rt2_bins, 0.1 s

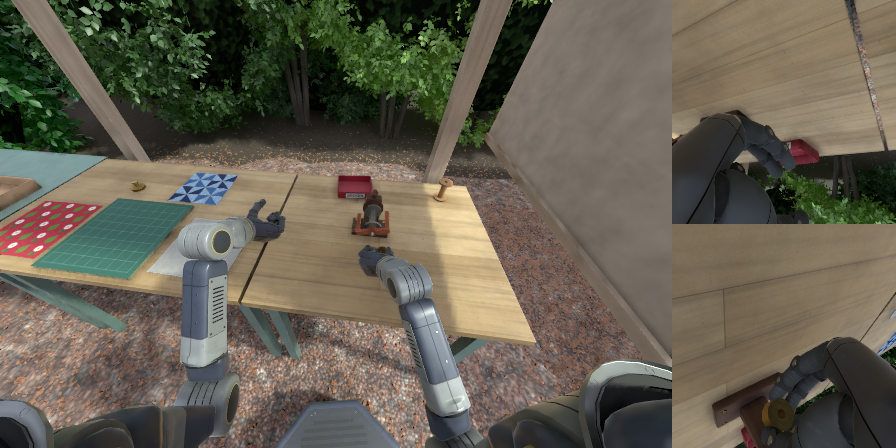R 515 -162 104, 85 -42 -31, 16 77 -62, 20, tips 15 28 124, 23 62 125, 5 63 125, -10 43 56, -22 41 51. L 588 158 221, 100 -9 0, 4 45 89, 37, tips 15 -21 125, 24 -73 125, 7 -73 125, -10 -40 66, -22 -39 60. Base. Camera 114 -4 637, 70 -4 -71, -5 -100 0

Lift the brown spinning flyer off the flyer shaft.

0 128 125 126 138 134 121 242 128 128 128 128 128 128 128 128 128 128 128 128 128 128 128 128 128 128 128 128 128 155 128 128 128 128 128 128 128 128 128 128 128 128 128 128 128 128 128 128
